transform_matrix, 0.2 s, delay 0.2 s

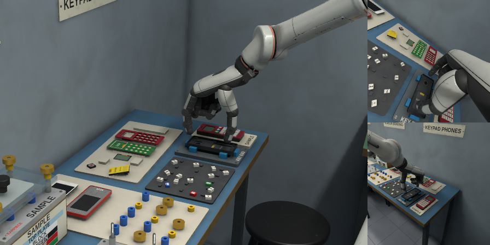R 622 -79 65, 1 0 -100, 100 7 1, 57, tips 22 13 177, 21 120 178, 9 62 103, -14 57 91, -30 56 82. Base. Camera 42 1292 705, 40 -83 -38, -89 -45 5
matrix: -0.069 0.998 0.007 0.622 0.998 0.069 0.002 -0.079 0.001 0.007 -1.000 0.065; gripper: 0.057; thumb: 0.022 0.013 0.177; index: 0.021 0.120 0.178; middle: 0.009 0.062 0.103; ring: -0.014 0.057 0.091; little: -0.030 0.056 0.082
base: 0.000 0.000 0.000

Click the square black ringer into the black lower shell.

matrix: 0.054 0.998 0.019 0.664 0.999 -0.054 0.005 -0.029 0.006 0.019 -1.000 0.073; gripper: 0.043; thumb: 0.022 0.023 0.172; index: 0.021 0.108 0.169; middle: 0.009 0.062 0.106; ring: -0.014 0.057 0.093; little: -0.030 0.056 0.084
